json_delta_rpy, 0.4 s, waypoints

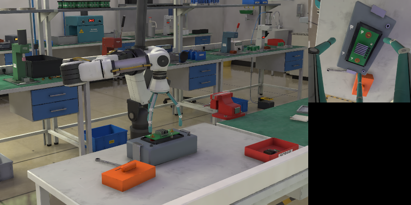R 388 -272 142, 0 0 -100, 97 -25 0, 163, tips 0 -88 200, 76 44 200, -76 44 200. Base. Camera 1605 -1598 671, -67 71 -23, 73 68 -1

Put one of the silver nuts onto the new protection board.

{"arm": {"position": {"x": 16.1, "y": -35.7, "z": -6.6}, "rotation": {"roll": 0.1, "pitch": 0.2, "yaw": -37.5}, "grip": 0.73, "thumb": {"thumb_x": 0.0, "thumb_y": 20.5, "thumb_z": -0.7}, "index": {"index_x": -16.8, "index_y": -9.3, "index_z": -0.7}, "middle": {"middle_x": 15.6, "middle_y": -9.2, "middle_z": -0.7}}, "base": {"forward": 0.1, "left": -0.1, "turn_left": 0.0}}
